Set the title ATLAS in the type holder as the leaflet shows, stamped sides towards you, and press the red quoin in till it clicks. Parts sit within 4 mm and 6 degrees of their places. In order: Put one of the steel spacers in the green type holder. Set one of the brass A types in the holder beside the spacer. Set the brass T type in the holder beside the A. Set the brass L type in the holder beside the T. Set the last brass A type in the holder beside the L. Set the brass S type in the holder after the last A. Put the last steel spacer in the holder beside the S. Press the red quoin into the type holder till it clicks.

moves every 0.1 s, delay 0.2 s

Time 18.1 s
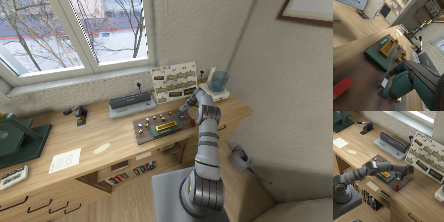C546 R529662392500600500403500475019t513517605i513562605m505536562e543589329

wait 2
Rt500506500i500495500
hold
Ri500495500
Rt500505500i500495500
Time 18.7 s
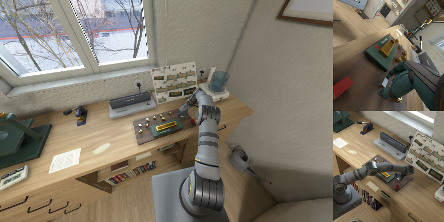C546 R529662392500600500403500475014t513521605i513559605m505536562e543590329

Rt500504500i500495500
Rt500504500i500497500
Rt500503499i500496499
Rt501507498i501492498m500500498
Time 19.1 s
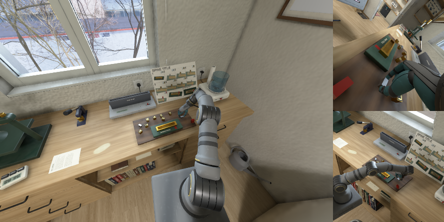C546 R529662392500600500403500475009t513524605i513556606m505536562e543590329

Rt501511496i502488496m500500497
hold
R500497499t500512497i501488497m500500497e496498500
R500492499i501489497m500500497
R500481499t501512497
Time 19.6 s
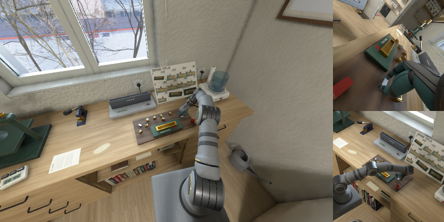C546 R529662392500600500403500475008t513525604i513554605m505537559e543589329

R499468499500501500500
R491462495500508499500m500500497
R478463486500521497500
R465472477500533496500
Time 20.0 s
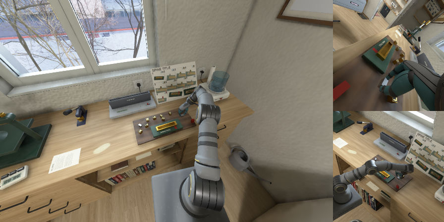C546 R529655392500600500403500477008t513525605i513554605m505537557e542585327

R456483470500542494500m500500498
R453492467499546494500
R452498466498547494500
R452500466497548494500m500501499
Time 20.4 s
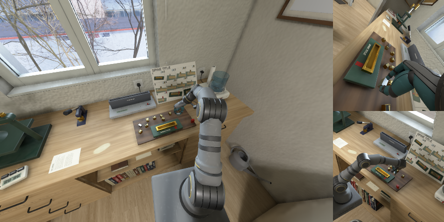C546 R517648384506600499401506516008t513525605i513554605m506537554e535565313

R452500466497548494500
R452500467496548495500
R451500467496548495500
R455500471496544497500
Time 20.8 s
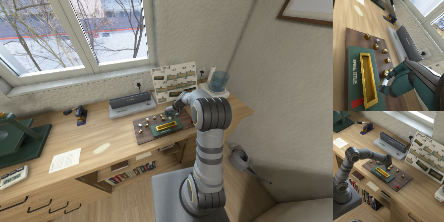C546 R500648372511599490427515567008t513525605i513554605m506538553e527555299

R460500476496538497500
R471502483497529498500
R482505490498518499500
R491507495499510500500
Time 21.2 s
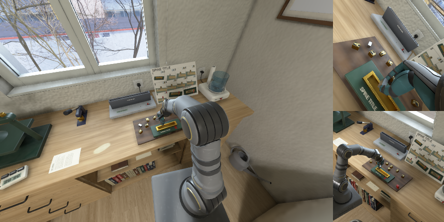C546 R488648364508598482459520589008t513525605i513554605m506538553e519552290

hold
hold
hold
hold
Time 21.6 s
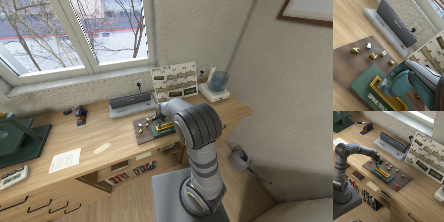C546 R487650363507598481464520591008t513525605i513554605m506538553e517553290

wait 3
R501504501
R502508501
R501511501
R501510500
R500508500
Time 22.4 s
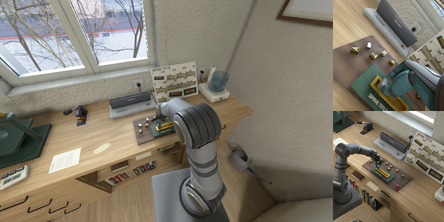C546 R487651363507598481465520591008t513525605i513554605m506538553e516553291

R500505501
R500503502
R499501503501500500500
R499501502504500501500
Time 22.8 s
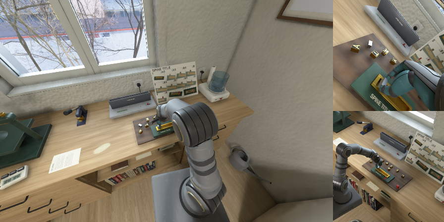C546 R487654363507598481464520591008t513525605i513554605m506538553e516554292

R500501500507500503500
R500502498510500504500
R501503497512500505500
R499504496512500505500
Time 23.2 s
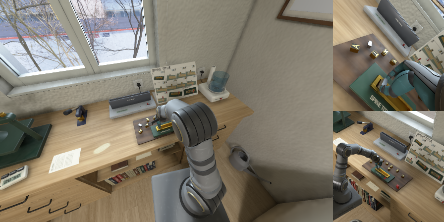C546 R486655364506599485464516592008t513524605i513554605m506538553e516553291

R499504496511500504500
R499503497508500503500
hold
R500501499
